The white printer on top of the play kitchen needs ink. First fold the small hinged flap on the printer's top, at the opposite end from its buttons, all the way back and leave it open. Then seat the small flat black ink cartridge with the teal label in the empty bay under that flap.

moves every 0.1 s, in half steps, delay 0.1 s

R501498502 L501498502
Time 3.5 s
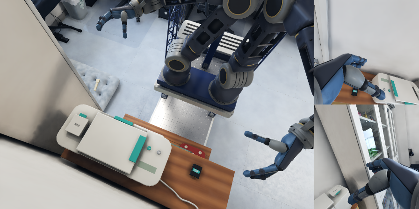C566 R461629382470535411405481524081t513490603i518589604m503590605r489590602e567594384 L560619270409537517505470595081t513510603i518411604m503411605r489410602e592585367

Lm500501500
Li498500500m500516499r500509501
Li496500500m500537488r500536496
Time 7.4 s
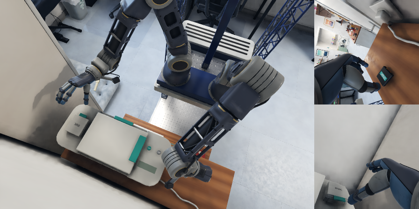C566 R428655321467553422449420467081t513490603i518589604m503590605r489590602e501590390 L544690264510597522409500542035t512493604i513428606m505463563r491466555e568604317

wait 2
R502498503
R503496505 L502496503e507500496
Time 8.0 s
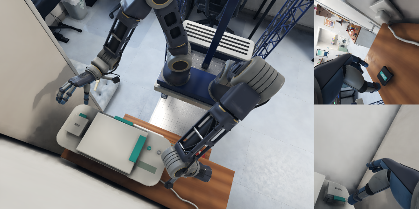C566 R428655322467553422449420467081t513490603i518589604m503590605r489590602e501590390 L544690264510597522409500542035t512493604i513428606m505463563r491466555e568604316

hold
hold
R500510496 L503518505
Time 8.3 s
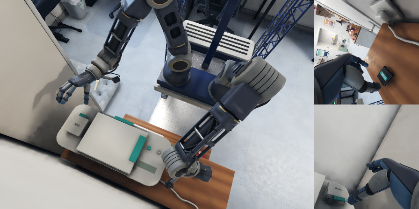C566 R428655322467553422449420467081t513490603i518589604m503590605r489590602e501590390 L544690264510597522409500542035t512493604i513428606m505463563r491466555e569604316

R498522488 L505540509
R496532481 L506552510
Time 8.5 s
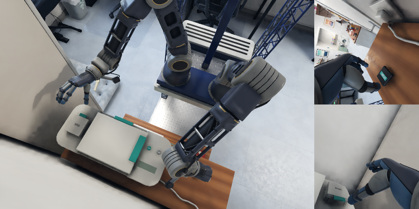C566 R428656321467553422449420467081t513490603i518589604m503590605r489590602e500590390 L545691265510597522409500542035t512493604i513428606m505463563r491466555e569605316

R495534480 L505552509
R495528480 L504544507
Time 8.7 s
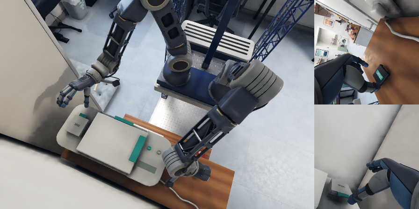C566 R427659319467553422449420467081t513490603i518589604m503590605r489590602e496592389 L545697265510597522409500542035t512493604i513428606m505463563r491466555e568606314

R496516484 L503532505
R498506492 L501516502
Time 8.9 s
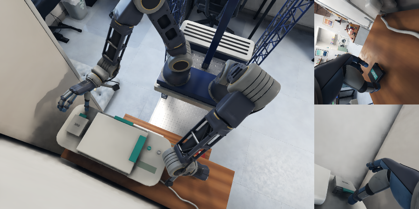C566 R426663317467553422449420467081t513490603i518589604m503590605r489590602e492593387 L545702266510597522409500542035t512493604i513428606m505463563r491466555e566608313

L501504502
hold
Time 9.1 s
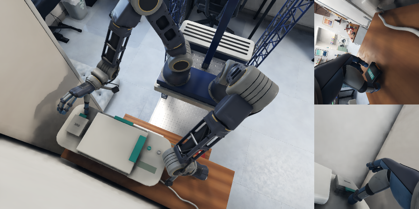C566 R426664316467553422449420467081t513490603i518589604m503590605r489590602e491594387 L545705266510597522409500542035t512493604i513428606m505463563r491466555e566609312

hold
R500496496 L502498499t500494500i499504500
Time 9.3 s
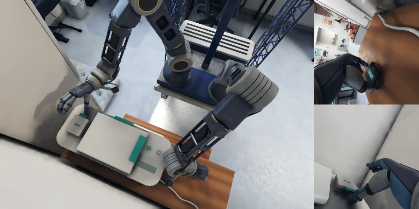C566 R426664316467553422449420467081t513490603i518589604m503590605r489590602e491594387 L545705266510597522409500542035t512493604i513428606m505463563r491466555e566609312

R496496489
R495490487 Li500503500
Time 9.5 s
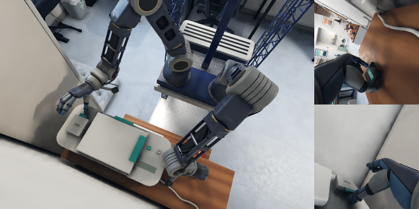C566 R426663315467553422449420468081t513490603i518589604m503590605r489590602e491594387 L545705266510597522409500542032t512491604i513430606m505463563r491466555e566609312

R496482489 Lt500496500i500504500
R496468489 Lt500496500i500505500
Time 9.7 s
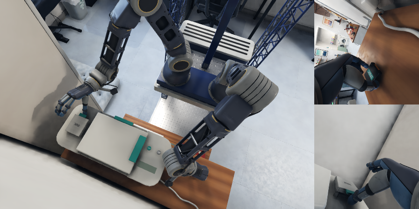C566 R425662313467553422449420467081t512489603i518589604m503590605r489590602e491594386 L545705266510597522409500542028t512488604i512432606m505463563r491466555e566609312

R496458489 Li500505500
R497452486 Lt500496500i500506500
